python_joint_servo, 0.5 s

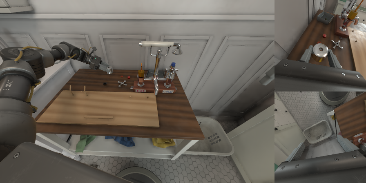R joints -27 147 43 97 -83 48 134, 472 -360 271, 0 0 -100, 0 100 0, 110. L joints 100 49 -118 52 -28 65 -121, 683 404 78, 27 -80 -54, -95 -32 0, 50. Torso joints 578. Base. Head 16 44. Camera 130 23 458, 69 20 -70, 27 -96 0
right.servo_j([-0.466, 2.557, 0.756, 1.685, -1.454, 0.835, 2.344])
right.gripper.move(0.110)
left.servo_j([1.746, 0.855, -2.063, 0.912, -0.489, 1.138, -2.109])
left.gripper.move(0.050)
torso.move(0.578)
base.move(0.000, 0.000, 0.000)
head.move(0.279, 0.771)

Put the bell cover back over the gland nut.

left.servo_j([1.972, 0.895, -1.988, 1.175, -0.627, 0.970, -1.950])
left.gripper.move(0.035)
